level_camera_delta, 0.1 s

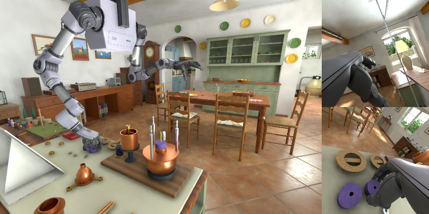R -385 436 793, 0 100 1, 97 -1 24, 38, tips 15 19 124, 23 72 126, 5 72 126, -11 41 60, -27 38 54. L 209 41 1068, 42 71 -57, -71 65 28, 96, tips 15 12 123, 26 -105 124, 5 -106 125, -16 -106 122, -40 -102 103. Base. Camera 467, 0 25 97, 100 1 0

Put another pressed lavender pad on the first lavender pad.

R500493500500500500485t501511498i500494499m500493498r500500498l500501498 B500500500
